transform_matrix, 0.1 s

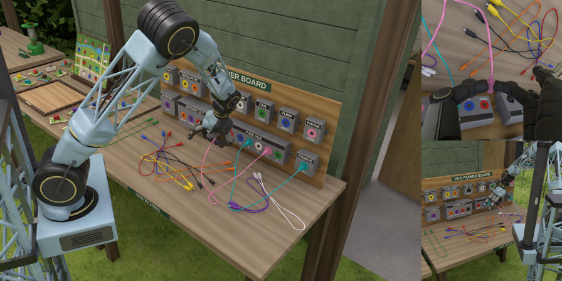R 616 293 163, -3 36 -93, -69 67 28, 6, tips 0 -18 157, 30 94 176, 0 12 160, -30 94 177. Base. Camera 178 -888 985, 29 79 -54, 94 -34 1
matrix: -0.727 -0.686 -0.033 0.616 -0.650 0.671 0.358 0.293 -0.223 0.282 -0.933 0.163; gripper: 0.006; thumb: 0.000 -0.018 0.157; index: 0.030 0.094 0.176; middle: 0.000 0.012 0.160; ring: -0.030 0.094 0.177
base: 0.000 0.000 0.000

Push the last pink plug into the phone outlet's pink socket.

matrix: -0.776 -0.626 -0.083 0.646 -0.596 0.682 0.424 0.246 -0.209 0.378 -0.902 0.178; gripper: 0.000; thumb: 0.000 0.004 0.143; middle: 0.000 -0.022 0.133
